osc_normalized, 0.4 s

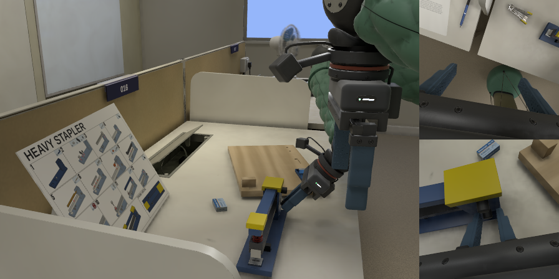R 636 -87 48, 64 -8 -77, -13 -99 0, 26. L 588 372 310, 0 0 -100, 0 -100 0, 110. Camera 678 847 500, 16 -94 -30, -99 -16 0

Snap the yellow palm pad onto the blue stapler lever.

[-0.001, 0.005, -0.003, -0.001, 0.002, -0.006, 1.00, 0.000, -0.001, 0.000, 0.000, 0.000, 0.000, -1.00]
